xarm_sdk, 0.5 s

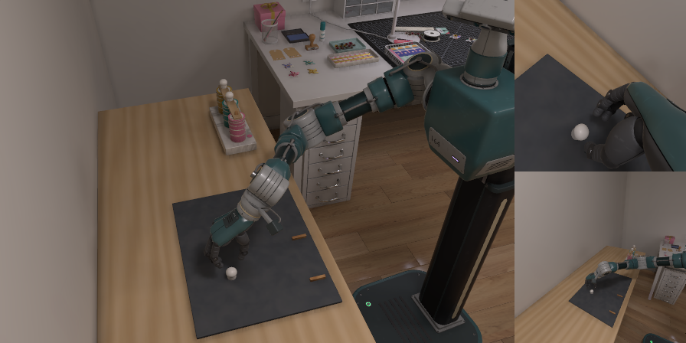R 664 -2 73, 0 0 -100, 100 -6 0, 38, tips 15 20 125, 23 73 126, 7 73 125, -10 41 66, -22 39 59. Base. Camera 825 700 948, -25 -72 -64, -94 34 -3
arm.set_servo_cartesian([663.6, -2.3, 72.8, 180.0, 0.2, 86.7])
arm.set_gripper_position(335)
arm.move_thumb(15.2, 20.5, 124.6)
arm.move_index(23.4, 73.2, 125.6)
arm.move_middle(6.7, 73.4, 125.1)
arm.move_ring(-9.7, 40.5, 65.9)
arm.move_little(-21.5, 39.2, 59.1)
base.move(0.0, 0.0, 0.0)

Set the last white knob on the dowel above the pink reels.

arm.set_servo_cartesian([665.6, 4.8, 61.5, 179.7, 0.1, 86.6])
arm.set_gripper_position(340)
arm.move_middle(6.7, 73.5, 125.1)
arm.move_ring(-9.8, 39.9, 65.6)
arm.move_little(-21.5, 38.8, 58.7)
base.move(0.0, -0.2, 0.0)
